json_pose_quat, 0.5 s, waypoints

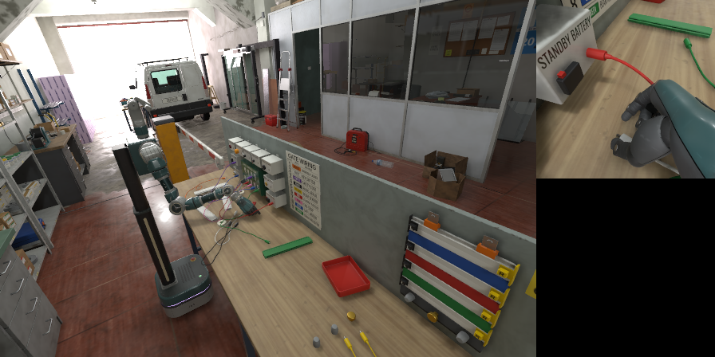R 533 -490 880, 58 4 -81, 2 -100 -4, 16, tips 15 25 124, 15 68 126, 7 44 72, -10 39 64, -21 39 59. Base. Camera 12 -1770 1763, 39 81 -44, 87 -48 -11
{"arm": {"position": [0.533, -0.490, 0.880], "rotation": [0.022, -0.952, -0.002, -0.307], "gripper": 0.016, "thumb": [0.015, 0.025, 0.124], "index": [0.015, 0.068, 0.126], "middle": [0.007, 0.044, 0.072], "ring": [-0.010, 0.039, 0.064], "little": [-0.021, 0.039, 0.059]}, "base": [0.000, 0.000, 0.000]}

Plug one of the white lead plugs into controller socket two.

{"arm": {"position": [0.529, -0.490, 0.892], "rotation": [0.021, -0.950, 0.001, -0.312], "index": [0.015, 0.068, 0.125], "middle": [0.007, 0.044, 0.074], "ring": [-0.010, 0.040, 0.065]}}
